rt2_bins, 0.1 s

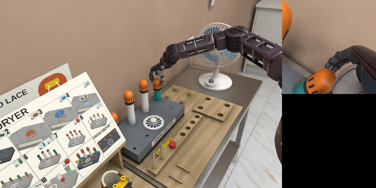R 590 -417 196, -1 1 -100, 90 -43 -2, 46, tips 13 10 105, 20 68 105, 5 69 105, -8 34 54, -18 33 50. Base. Camera 322 514 794, 30 -77 -57, -95 -31 -8

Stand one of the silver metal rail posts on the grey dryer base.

0 128 130 139 128 128 129 118 128 130 128 128 125 128 128 126 128 128 128 128 128 128 128 128 128 128
